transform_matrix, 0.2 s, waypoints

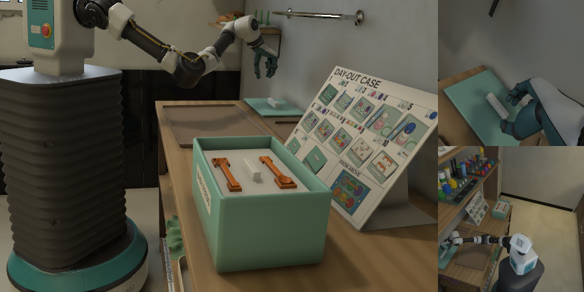R 540 -543 933, 5 0 -100, 89 -45 5, 36, tips 15 22 124, 24 73 126, 6 72 126, -10 40 66, -21 39 59. Base. Camera -916 -1198 1186, 81 47 -34, 52 -85 4
matrix: 0.455 0.889 0.054 0.540 0.890 -0.455 -0.004 -0.543 0.021 0.050 -0.999 0.933; gripper: 0.036; thumb: 0.015 0.022 0.124; index: 0.024 0.073 0.126; middle: 0.006 0.072 0.126; ring: -0.010 0.040 0.066; little: -0.021 0.039 0.059
base: 0.000 0.000 0.000

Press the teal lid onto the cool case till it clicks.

matrix: 0.598 0.801 0.027 0.565 0.801 -0.598 -0.008 -0.560 0.010 0.027 -1.000 0.899; thumb: 0.015 0.021 0.124; index: 0.024 0.072 0.126
base: 0.000 0.000 0.001
